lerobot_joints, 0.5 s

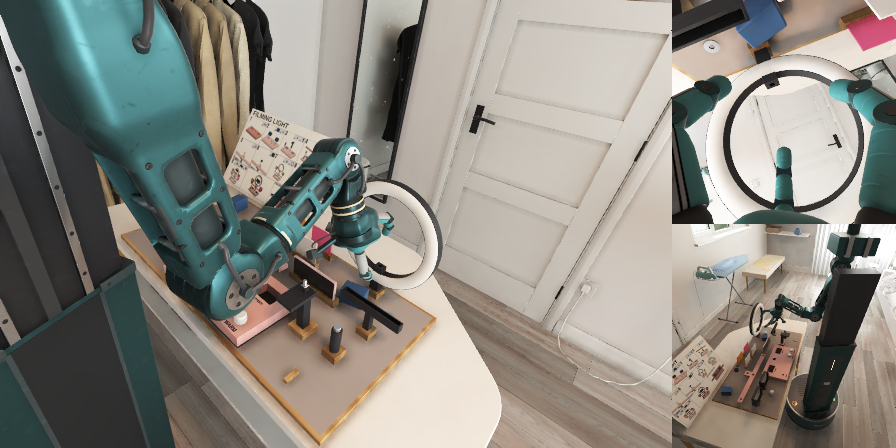R joints -77 9 107 -20 -109 -36, 213 429 184, 11 64 -76, -41 73 56, 100, tips 0 -63 153, 49 28 153, -48 28 153. Torso joints 811. Base. Camera 320 -186 595, -24 83 -51, 94 34 11
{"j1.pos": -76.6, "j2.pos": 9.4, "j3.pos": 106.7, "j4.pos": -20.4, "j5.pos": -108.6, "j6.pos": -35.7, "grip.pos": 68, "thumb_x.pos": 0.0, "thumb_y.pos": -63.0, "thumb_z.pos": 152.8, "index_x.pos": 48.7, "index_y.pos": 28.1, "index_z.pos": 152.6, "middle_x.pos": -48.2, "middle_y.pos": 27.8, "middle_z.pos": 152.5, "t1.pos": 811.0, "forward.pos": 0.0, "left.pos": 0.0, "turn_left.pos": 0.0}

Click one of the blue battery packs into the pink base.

{"j1.pos": -76.7, "j2.pos": 13.4, "j3.pos": 99.9, "j4.pos": -26.4, "j5.pos": -105.6, "j6.pos": -56.7, "grip.pos": 44, "thumb_x.pos": 0.0, "thumb_y.pos": -47.0, "thumb_z.pos": 152.8, "index_x.pos": 30.6, "index_y.pos": 17.9, "index_z.pos": 152.7, "middle_x.pos": -35.1, "middle_y.pos": 19.6, "middle_z.pos": 152.6, "t1.pos": 811.0, "forward.pos": 0.0, "left.pos": 0.0, "turn_left.pos": 0.0}
